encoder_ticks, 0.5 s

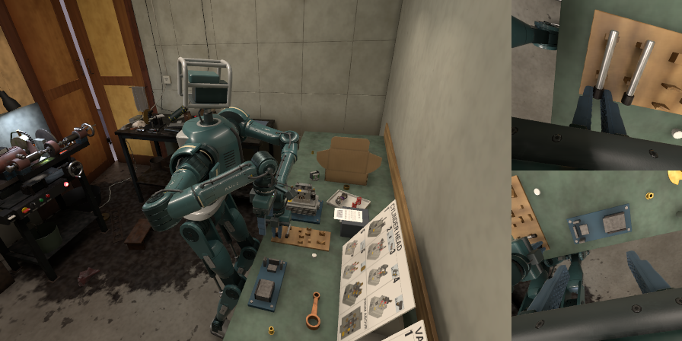R joints 130 77 -110 115 107 -104 39, 360 -361 283, -1 1 -100, -2 -100 -1, 80. L joints 84 -14 -107 79 88 -74 3, 344 -151 34, 0 0 -100, 100 -1 0, 12. Torso joints 446. Base. Camera 552 -1034 882, -26 82 -51, 96 27 -6
3528,2922,800,3352,3266,862,2496,80,3008,1892,833,2948,3044,1207,2084,12,446,0,0,2048

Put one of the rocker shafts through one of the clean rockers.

3525,2923,798,3354,3264,866,2497,80,3091,1988,896,3033,3100,1152,2055,0,448,0,0,2048
